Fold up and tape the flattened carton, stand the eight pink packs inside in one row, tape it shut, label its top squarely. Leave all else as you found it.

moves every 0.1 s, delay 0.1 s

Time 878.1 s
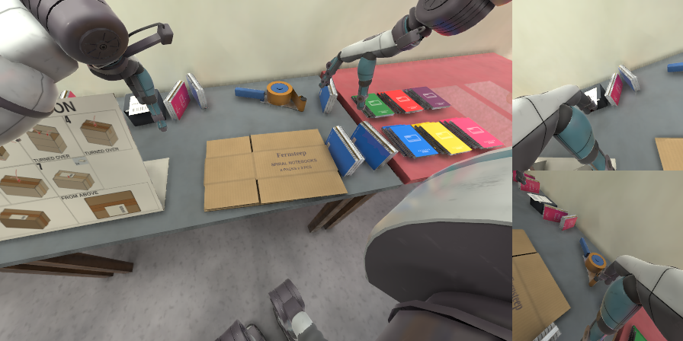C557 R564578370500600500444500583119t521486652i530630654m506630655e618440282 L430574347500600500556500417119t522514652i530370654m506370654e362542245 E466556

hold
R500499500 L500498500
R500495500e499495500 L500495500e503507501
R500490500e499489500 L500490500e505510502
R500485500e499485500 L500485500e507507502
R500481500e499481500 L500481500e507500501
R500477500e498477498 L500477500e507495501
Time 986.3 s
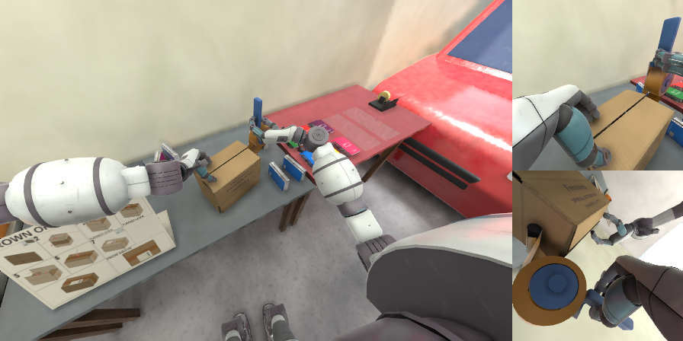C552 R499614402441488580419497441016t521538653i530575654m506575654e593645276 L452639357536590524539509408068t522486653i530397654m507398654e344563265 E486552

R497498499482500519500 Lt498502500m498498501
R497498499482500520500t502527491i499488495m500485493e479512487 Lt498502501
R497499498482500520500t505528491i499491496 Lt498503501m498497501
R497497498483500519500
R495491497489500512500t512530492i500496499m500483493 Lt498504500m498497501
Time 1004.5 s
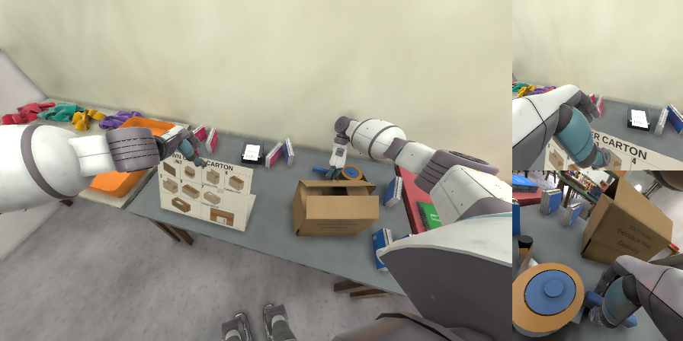C552 R599685387500600499459499409020t520535654i530574653m505576655e625591314 L448610353536590524539508408069t521487653i530397654m506397654e340546259 E486552

Rt500498500i500503500m500503500
Rt501494500i500509501m500509500
Rt501491499i500514501m500511499
Rt501491499i500514501m501512499
Rt501492500i500512501m501510500
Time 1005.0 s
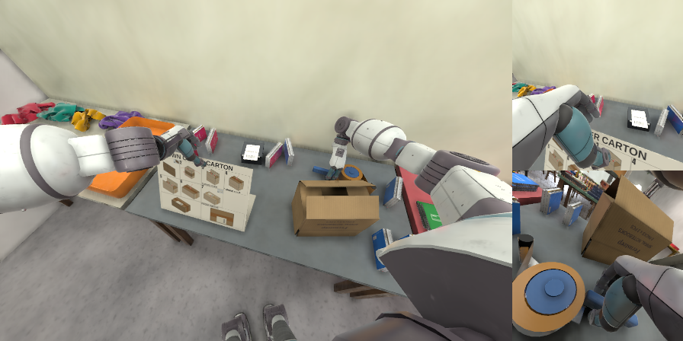C552 R599686386500600500459500409037t521528653i530586654m505586654e625592313 L448610353536590524539508408069t521487653i530397654m506397654e339546258 E486552

Ri500506500
Rt500498500i500502500
hold
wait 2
R500483500
R500465500
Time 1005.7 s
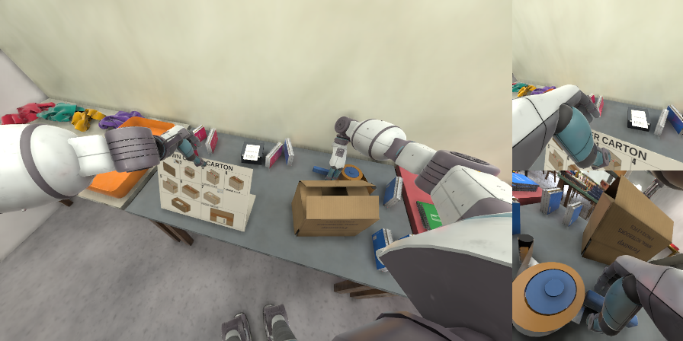C552 R599686386500600500459500409050t521523653i530593654m506594655e625592313 L448610353536590524539508408069t521487653i530397654m506397654e339546258 E486552

R500455500
R500457499
R500458500
R500460501e511482498
R500475500
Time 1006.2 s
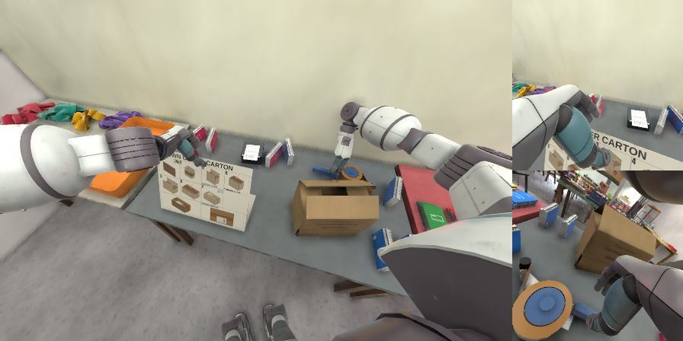C552 R599665387500600500459500409050t521523653i530593654m506594655e633584311 L448610354536590524539508408069t521487653i530397654m506397654e339546259 E486552

hold
hold
R500501501
hold
hold
